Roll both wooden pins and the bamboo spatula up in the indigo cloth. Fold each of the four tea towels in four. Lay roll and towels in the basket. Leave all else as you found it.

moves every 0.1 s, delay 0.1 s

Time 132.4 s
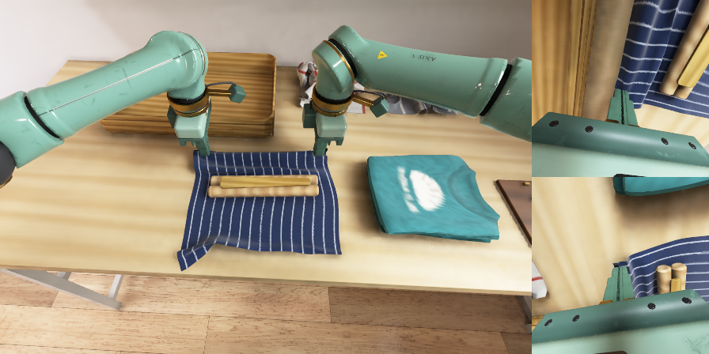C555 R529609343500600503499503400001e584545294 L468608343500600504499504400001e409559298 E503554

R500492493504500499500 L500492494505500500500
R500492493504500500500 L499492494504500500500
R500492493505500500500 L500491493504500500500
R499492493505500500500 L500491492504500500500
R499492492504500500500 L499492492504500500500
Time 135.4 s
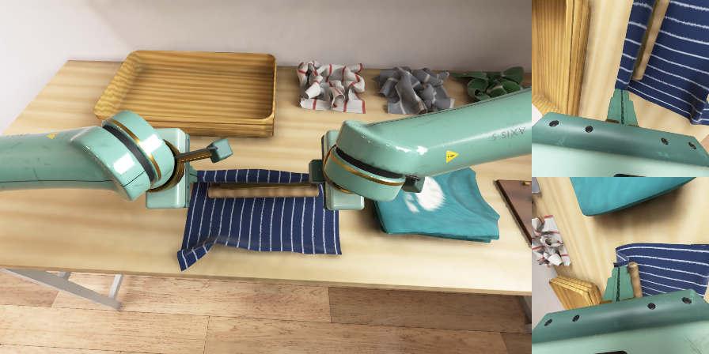C555 R528599317503586552500552414001e596534290 L467598318504586551500552414001e392559288 E503554

R499507492505500499500e483476507 L500507492505500500500
R499508493505500500500e475469507 L500508493505500500500
R500509494505500500500e466464506 L500509495505500500500
R499509494505500500500e453458505 L499510494505499500500
R500509495505500500500e444458502 L499510494505500500500
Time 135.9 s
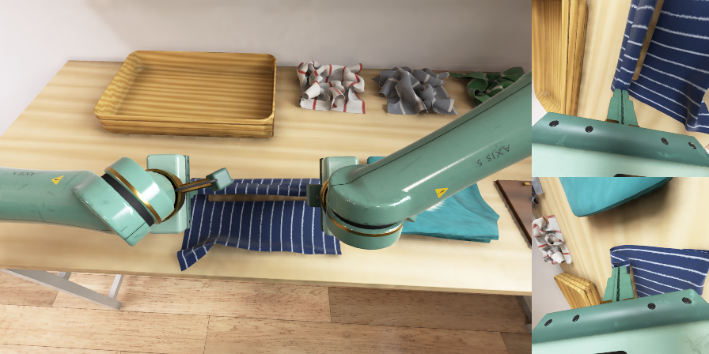C555 R527604314503579561501561420001e584521293 L466604315504580560500560420001e391565285 E503554

R500510496504501499500e433463497 L500511496505500500500
R501509498504501499500e432470492 L500510497505500500500
R502504499e454483491 L500505497
Re485495496 L500502498501500499500
hold
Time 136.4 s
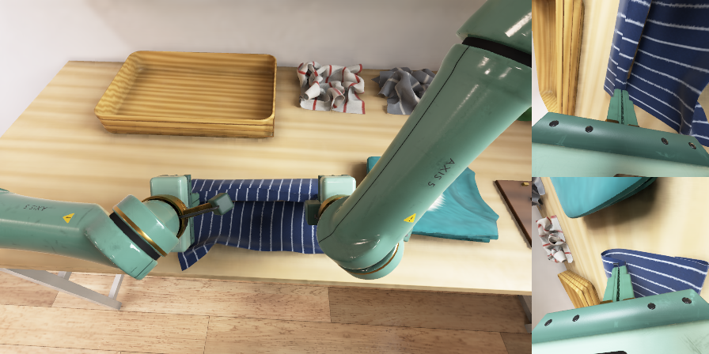C555 R527609313504574567502567426001e554504293 L466609313504575566500566425001e392570283 E503554

R500499499500501500500
hold
hold
hold
hold
